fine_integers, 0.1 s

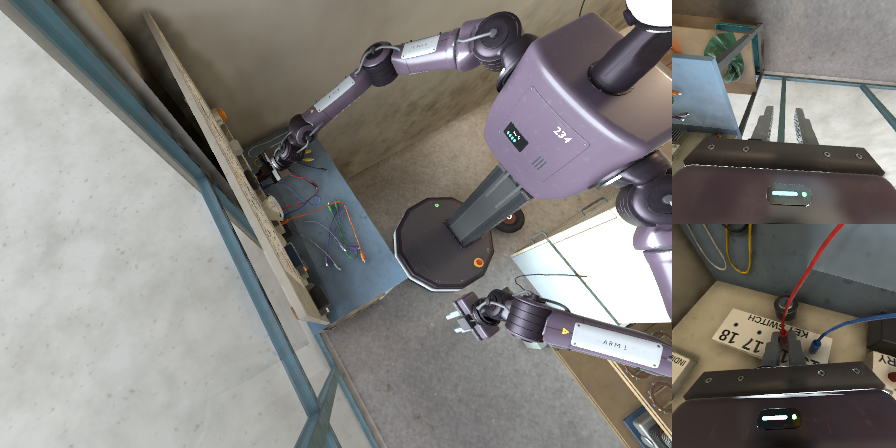R 686 -471 108, 60 -30 -74, -4 92 -40, 11. L 405 270 166, 30 0 -95, 0 100 0, 30. Base. Camera 677 137 1125, -12 -29 -95, -87 50 -4
68618,-47091,10796,-2247,24615,-4953,1080,40517,26969,16610,1,28398,-15,2983,0,0,0

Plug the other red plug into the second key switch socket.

69392,-46913,10816,-1287,24356,-5129,3,40689,26970,16529,-2,28419,-14,2983,-5,2,2
